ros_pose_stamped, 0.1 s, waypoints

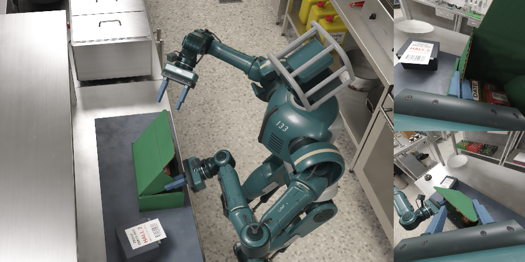R 478 -72 346, 49 60 -63, 77 -63 -1, 60. L 507 107 133, 90 1 -43, 2 -100 2, 2. Base. Camera 695 1098 1525, -18 -65 -74, -98 21 5
right_pose: {position: {x: 0.4778, y: -0.0725, z: 0.3464}, orientation: {x: -0.817, y: -0.385, z: -0.388, w: 0.186}}
right_gripper: {position: 0.0601}
left_pose: {position: {x: 0.5068, y: 0.1067, z: 0.1325}, orientation: {x: 0.847, y: 0.014, z: 0.532, w: 0.005}}
left_gripper: {position: 0.0020}
base: {forward: 0.0000, left: 0.0000, turn_left: 0.000}

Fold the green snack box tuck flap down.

right_pose: {position: {x: 0.4876, y: -0.0700, z: 0.3471}, orientation: {x: -0.796, y: -0.423, z: -0.381, w: 0.206}}
right_gripper: {position: 0.0629}
left_pose: {position: {x: 0.5063, y: 0.1050, z: 0.1312}, orientation: {x: 0.852, y: 0.011, z: 0.524, w: 0.003}}
left_gripper: {position: 0.0000}
base: {forward: 0.0000, left: -0.0003, turn_left: 0.000}
